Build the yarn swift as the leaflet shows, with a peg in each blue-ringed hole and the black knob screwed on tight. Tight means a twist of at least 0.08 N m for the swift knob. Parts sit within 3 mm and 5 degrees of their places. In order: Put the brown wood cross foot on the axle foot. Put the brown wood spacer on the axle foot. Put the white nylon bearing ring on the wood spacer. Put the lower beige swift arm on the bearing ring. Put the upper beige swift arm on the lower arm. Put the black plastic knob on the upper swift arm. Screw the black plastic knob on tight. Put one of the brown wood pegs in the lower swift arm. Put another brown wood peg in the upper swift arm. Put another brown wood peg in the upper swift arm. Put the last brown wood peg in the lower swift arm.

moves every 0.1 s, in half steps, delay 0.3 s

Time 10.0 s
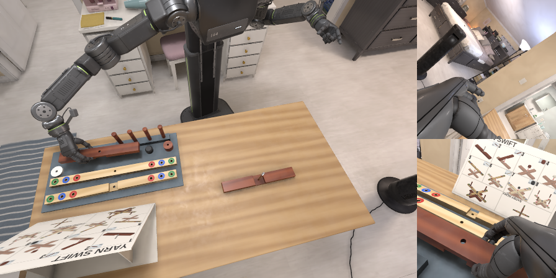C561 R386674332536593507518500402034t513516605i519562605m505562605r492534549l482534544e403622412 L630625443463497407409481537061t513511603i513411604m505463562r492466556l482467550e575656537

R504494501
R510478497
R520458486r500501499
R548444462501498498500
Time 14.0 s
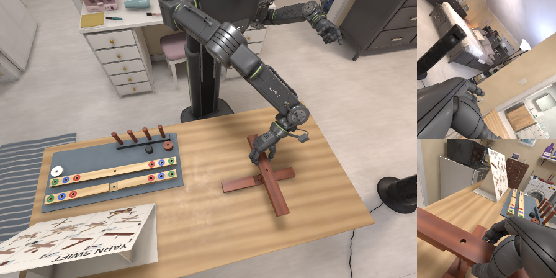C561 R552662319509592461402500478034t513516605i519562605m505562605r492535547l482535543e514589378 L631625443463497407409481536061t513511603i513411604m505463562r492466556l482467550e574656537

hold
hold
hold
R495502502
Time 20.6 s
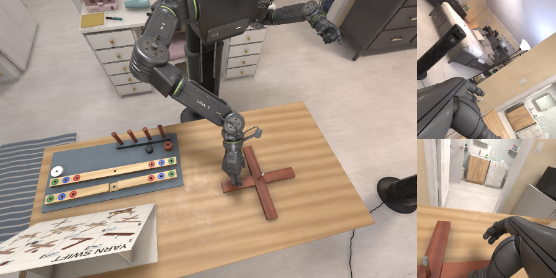C561 R530663306537592490473500404053t513506605i520573605m505572605r492534555l482533550e461591365 L631625443463497407409481537061t513511603i513411604m505463562r492466556l482467550e575656537

R425494496500436500500e427510525
R416498503498434499500e429520525
R402506518498434499500
R388512532497434497500
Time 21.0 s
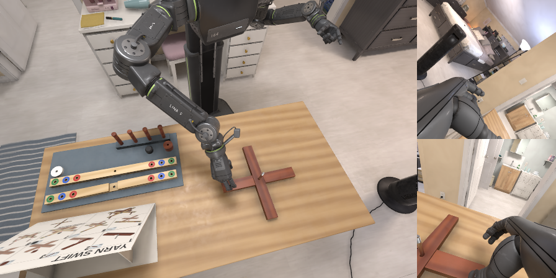C561 R521662304538592505509502400053t513506605i520573605m505572605r492534555l482533550e448592367 L631625443463497407409481537061t513511603i513411604m505463562r492466556l482467550e575656537

R373520550497434497500
R361526566499434497500
R354528581499434497500
R352526591501434498500
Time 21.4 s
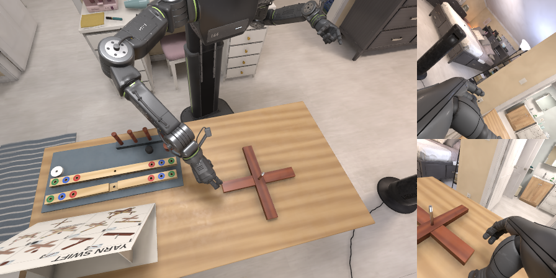C561 R506663308534593517543501410053t513506605i520573605m505572605r492534555l482533550e435596372 L631625443463497407409481537061t513511603i513411604m505463562r492466556l482467550e575656537

R357522601500434500500
R364516610500434500500
R377514615500438500500
R393516612503444499500
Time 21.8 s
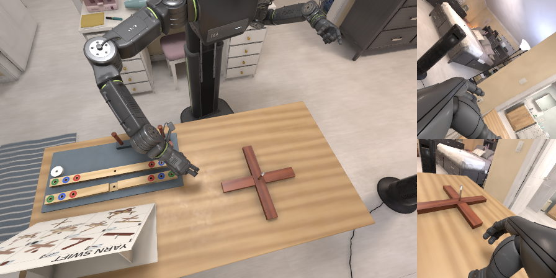C561 R483668320526593527571500429053t513506605i520573605m505572605r492534555l482533550e420603383 L630625443463497407409481537061t513511603i513411604m505463562r492466556l482467550e575656537

R423522595503454499500
R449528569504464499500
R474522542504476501500
R489514524
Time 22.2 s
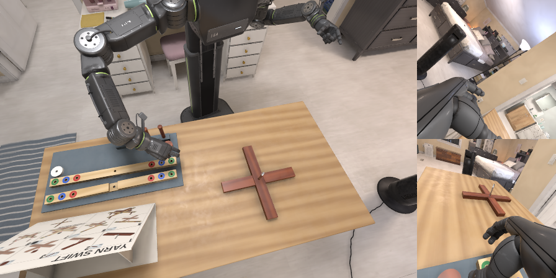C561 R465670335518593532588499452053t513506605i520573605m505572605r492534555l482533550e410603393 L630625443463497407409481537061t513511603i513411604m505463562r492466556l482467550e575656537

hold
R500502506
hold
hold
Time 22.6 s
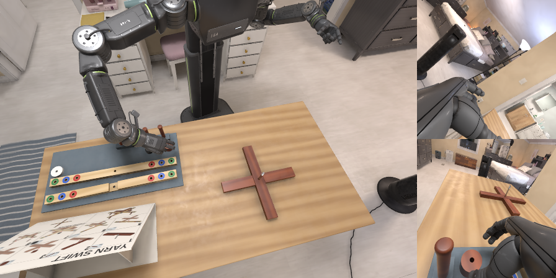C561 R458674343512593535594500467053t513506605i520573605m505572605r492534555l482533550e408603396 L630625443463497407409481537061t513511603i513411604m505463562r492466556l482467550e575656537

hold
hold
R502498501
R504498501
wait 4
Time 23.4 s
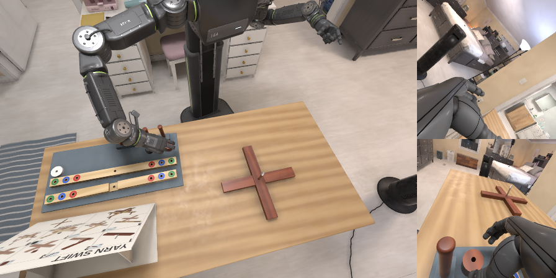C561 R458674344512593536595500467053t513506605i520573605m505572605r492534555l482533550e408603396 L630625443463497407409481536061t513511603i513411604m505463562r492466556l482467550e575656537

R501516504
R501532509
R502544511
R502548511t500503500i500498500m500497500
R503544510t500508500i500492500m500492500e509504486
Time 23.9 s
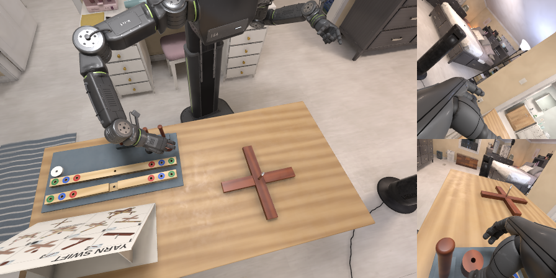C561 R459675344512593536595500467053t513506605i520573605m505572605r492534555l482533550e408603396 L630625443463497407409481536061t513511603i513411604m505463562r492466556l482467550e575656537

R503538510t500512500i500488500m500488500
R502524505t500511500i500488500m500490500
Rt500504500i500498500m500498500
Rt501511498i500497499m500496499r500500498l501500498
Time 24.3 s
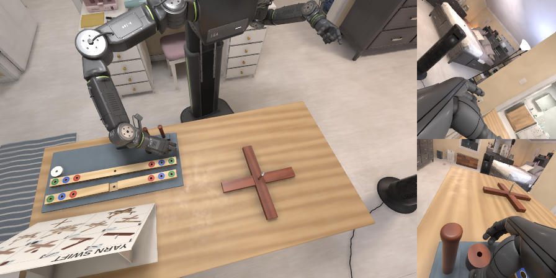C561 R459682345512592536595500467048t513509605i520570605m505569605r492534555l482533550e409605394 L630625443463497407409481536061t513511603i513411604m505463562r492466556l482467550e575656537

R499500502t501520495i499493498m500493497
R501490503t501520495i499492498m500491497r500500498
R501476503t501517496i499491498m500490497r500500498l501500498
R501456503t500513497i499492499m500491498r500500498
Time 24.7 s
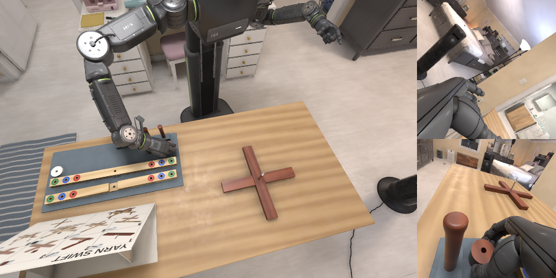C561 R459685346512593536595500467034t513516605i520563605m505562605r492534555l482533550e410605393 L631625443463497407409481537061t513511603i513411604m505463562r492466556l482467550e575656537

R501442503r500500498l500500498
R499438502r500500498l500500498
R499444502t501515497i499493499m500492498r500500498
R499462502r500500498l500501498
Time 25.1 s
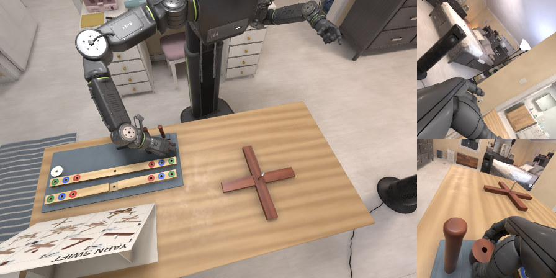C561 R459682346512593536595500467032t513518604i520562605m505562605r492534552l483533547e409604394 L630625442463497407409481536061t513511603i513411604m505463562r492466556l482467550e575656537

Rr500500498
R502490501r500501498
Rl500501499
hold
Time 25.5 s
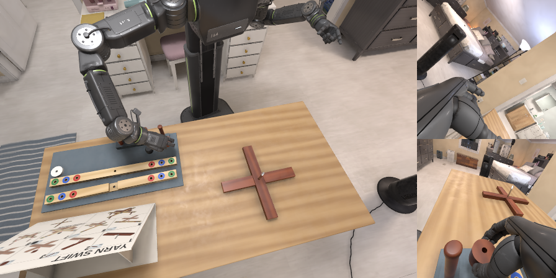C561 R459674346512593535595500467032t512517604i520562605m505562605r492534550l482533545e407602397 L630625443463497407409481537061t513511603i513411604m505463562r492466556l482467550e575656537

hold
R504478499500504500500r500501499l500501499
R512458496500508500500
R534442483498516499500
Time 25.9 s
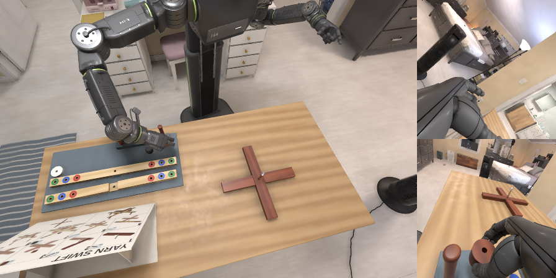C561 R459673346512593536595500467032t512517604i520562605m505562605r492535548l482534543e407602397 L630625443463497407409481536061t513511603i513411604m505463562r492466556l482467550e575656537

R560440469498526499500
R594450453498538499500
R622462440500548500500
R642474437498554499500t502517496i499492498m500491497
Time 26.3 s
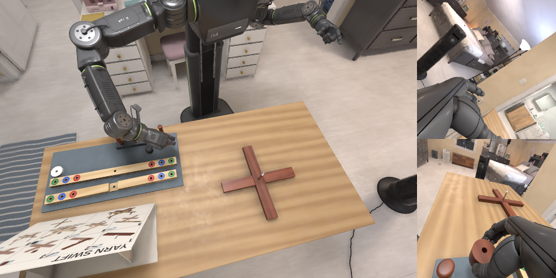C561 R462667344514593535593500462032t512517604i520562605m505562605r492536547l482535542e406601398 L630625443463497407409481537061t513511603i513411604m505463562r492466556l482467550e575656537

R653480437498558499500t502519495i499491498m500490497
R660482441496558499500t502521495i499490498m500489497
R663482444496558499500e577490424
R664482447496558499500
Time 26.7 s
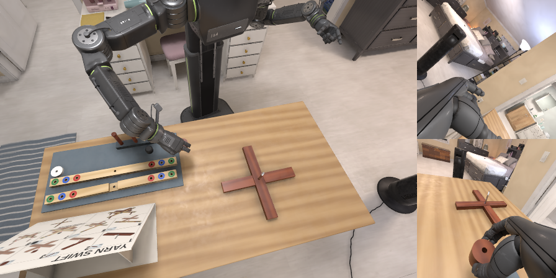C561 R481661335521593530580501441032t513517604i520562605m505562605r492536547l482535542e410601393 L630625443463497407409481536061t513511603i513411604m505463562r492466556l482467550e575656537

R665480450496558499500
R665482450496558499500
R665482450494558498500
R663482449494560498500
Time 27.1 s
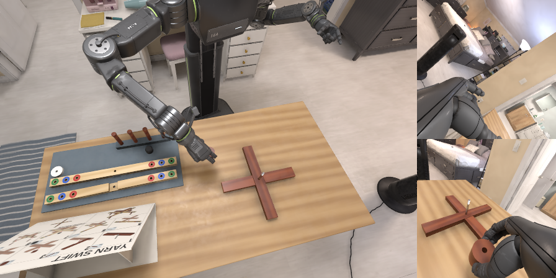C561 R506659325528593523558502419031t513517604i520562605m505562605r492536547l482535542e421601381 L631625443463497407409481536061t513511603i513411604m505463562r492466556l482467550e575656537

R660486452496560499500
R647496458496556501500
R626510465496548501500
R589526477496536501500
